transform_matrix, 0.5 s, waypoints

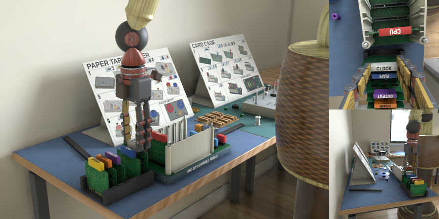R 451 392 121, 0 0 -100, -99 13 0, 52. Base. Camera -224 1118 538, 59 -74 -32, -79 -62 -1
matrix: -0.130 -0.991 0.002 0.451 -0.991 0.130 -0.001 0.392 0.001 -0.002 -1.000 0.121; gripper: 0.052
base: 0.000 0.000 0.000

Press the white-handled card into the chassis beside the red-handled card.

matrix: -0.296 -0.955 0.001 0.450 -0.955 0.296 -0.001 0.390 0.001 -0.001 -1.000 0.228; gripper: 0.044
